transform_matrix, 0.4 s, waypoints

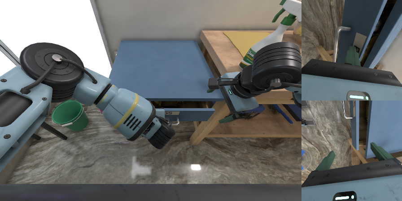R 459 -241 223, 25 5 -97, 95 17 25, 110. L 502 -31 69, 72 0 -70, 70 1 72, 0. Base. Head 0 52. Camera 207 0 570, 62 0 -79, 0 -100 0
right matrix: -0.174 0.953 0.250 0.459 0.985 0.167 0.048 -0.241 0.004 0.254 -0.967 0.223; gripper: 0.110
left matrix: -0.007 0.695 0.719 0.502 1.000 0.009 0.001 -0.031 -0.006 0.719 -0.695 0.069; gripper: 0.000
base: 0.000 0.000 0.000
head: 0.000 0.907

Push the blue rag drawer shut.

right matrix: -0.174 0.953 0.249 0.459 0.985 0.167 0.048 -0.241 0.004 0.254 -0.967 0.223
left matrix: -0.005 0.621 0.784 0.539 1.000 0.009 -0.001 -0.031 -0.008 0.784 -0.621 0.065
head: 0.000 0.906
